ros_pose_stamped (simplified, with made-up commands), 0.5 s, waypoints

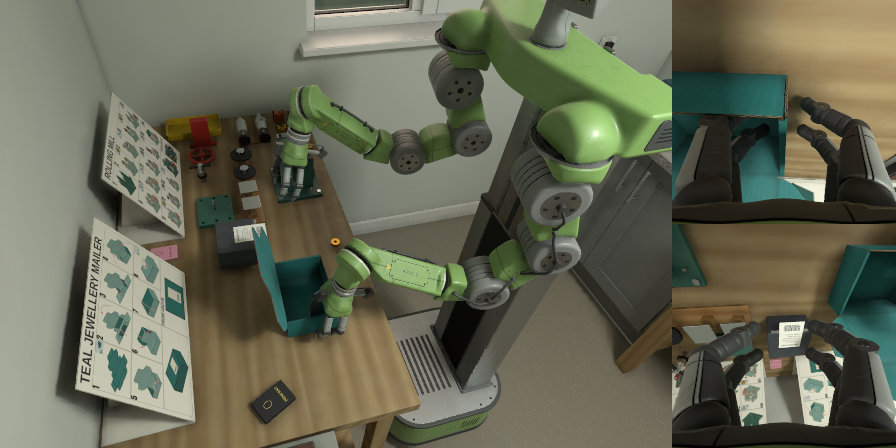R 505 -240 1050, 31 14 -94, -4 99 13, 52, tips 18 -34 147, 18 34 146, -18 34 146, -18 -34 146. L 478 105 895, 28 -4 -96, 2 100 -3, 34, tips 18 25 147, 18 -25 146, -18 -25 146, -18 25 146. Base. Camera 644 689 1893, -21 -66 -72, -96 27 4
right_pose: {position: {x: 0.5050, y: -0.2399, z: 1.0497}, orientation: {x: -0.011, y: 0.985, z: 0.070, w: 0.156}}
right_gripper: {position: 0.0522}
right_thumb: {thumb_x: 0.0181, thumb_y: -0.0339, thumb_z: 0.1469}
right_index: {index_x: 0.0184, index_y: 0.0343, index_z: 0.1464}
right_middle: {middle_x: -0.0184, middle_y: 0.0339, middle_z: 0.1464}
right_ring: {ring_x: -0.0184, ring_y: -0.0343, ring_z: 0.1462}
left_pose: {position: {x: 0.4778, y: 0.1048, z: 0.8949}, orientation: {x: 0.008, y: 0.990, z: -0.018, w: 0.140}}
left_gripper: {position: 0.0339}
left_thumb: {thumb_x: 0.0181, thumb_y: 0.0252, thumb_z: 0.1466}
left_index: {index_x: 0.0184, index_y: -0.0247, index_z: 0.1462}
left_middle: {middle_x: -0.0184, middle_y: -0.0247, middle_z: 0.1463}
left_ring: {ring_x: -0.0184, ring_y: 0.0246, ring_z: 0.1462}
base: {forward: 0.0000, left: 0.0000, turn_left: 0.000}

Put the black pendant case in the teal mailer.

right_pose: {position: {x: 0.4985, y: -0.2993, z: 1.0626}, orientation: {x: -0.024, y: 0.989, z: 0.058, w: 0.131}}
right_gripper: {position: 0.0649}
right_thumb: {thumb_x: 0.0181, thumb_y: -0.0408, thumb_z: 0.1463}
right_index: {index_x: 0.0184, index_y: 0.0398, index_z: 0.1464}
right_middle: {middle_x: -0.0184, middle_y: 0.0408, middle_z: 0.1464}
right_ring: {ring_x: -0.0184, ring_y: -0.0398, ring_z: 0.1462}
left_pose: {position: {x: 0.4779, y: 0.1053, z: 0.9342}, orientation: {x: 0.008, y: 0.990, z: -0.018, w: 0.140}}
left_gripper: {position: 0.0359}
left_thumb: {thumb_x: 0.0181, thumb_y: 0.0252, thumb_z: 0.1467}
left_index: {index_x: 0.0184, index_y: -0.0261, index_z: 0.1468}
left_middle: {middle_x: -0.0184, middle_y: -0.0252, middle_z: 0.1464}
left_ring: {ring_x: -0.0184, ring_y: 0.0250, ring_z: 0.1463}
base: {forward: -0.0001, left: 0.0002, turn_left: 0.000}
